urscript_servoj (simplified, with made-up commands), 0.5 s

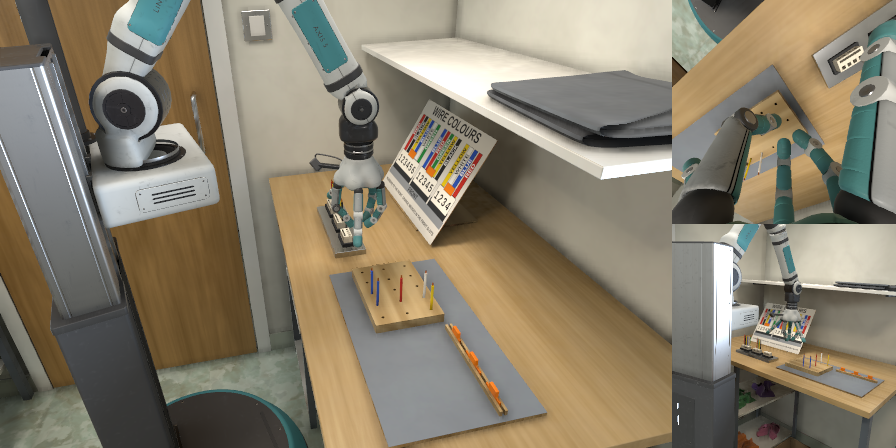R joints 18 25 127 1 28 -6, 448 -124 152, 0 1 -100, 98 -21 -1, 22, tips 0 -19 147, 113 -37 129, 11 16 147, -11 15 146, -112 -37 129. Torso joints 774. Base. Camera 23 -912 630, 37 80 -48, 90 -44 -4
servoj([0.3152, 0.4392, 2.2183, 0.0124, 0.4891, -0.1129])
rq_move(220)
set_thumb([0.000, -0.019, 0.147])
set_index([0.113, -0.037, 0.129])
set_middle([0.011, 0.016, 0.147])
set_ring([-0.011, 0.015, 0.146])
set_little([-0.112, -0.037, 0.129])
set_torso([0.774])
set_base([0.000, 0.000, 0.0000])

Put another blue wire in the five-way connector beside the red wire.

servoj([0.5393, 0.5095, 2.1640, 0.0061, 0.4698, -0.2927])
rq_move(219)
set_index([0.113, -0.036, 0.130])
set_ring([-0.012, 0.015, 0.146])
set_little([-0.113, -0.037, 0.129])
